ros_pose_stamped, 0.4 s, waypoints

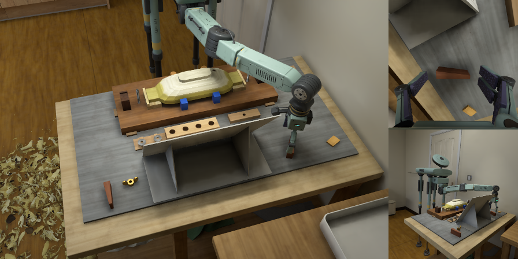R 894 173 75, 0 0 -100, -90 43 0, 105. Base. Camera 1582 -384 1120, -61 18 -78, 28 96 1
pose: {position: {x: 0.8942, y: 0.1727, z: 0.0746}, orientation: {x: 0.535, y: -0.845, z: 0.001, w: 0.002}}
gripper: {position: 0.1048}
base: {forward: 0.0000, left: 0.0000, turn_left: 0.000}

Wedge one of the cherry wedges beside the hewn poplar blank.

pose: {position: {x: 0.8938, y: 0.1723, z: 0.0363}, orientation: {x: 0.539, y: -0.843, z: -0.001, w: -0.002}}
base: {forward: 0.0001, left: -0.0001, turn_left: 0.000}
